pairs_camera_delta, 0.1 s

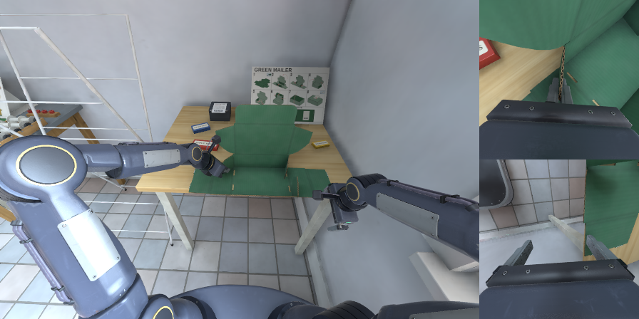R 308 177 605, 3 48 88, 3 -88 48, 110. L -57 41 730, 46 25 85, 68 51 -52, 3. Base. Camera 1347, 0 -73 -68

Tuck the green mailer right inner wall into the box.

R: position x=+8 y=+39 z=+14 rotation rx=+1.5 ry=+0.7 rz=-0.7 | L: position x=+0 y=+13 z=+11 rotation rx=-1.5 ry=-0.6 rz=+0.6 grip=+1 | base forward=+0 left=+0 turn_left=+0.0
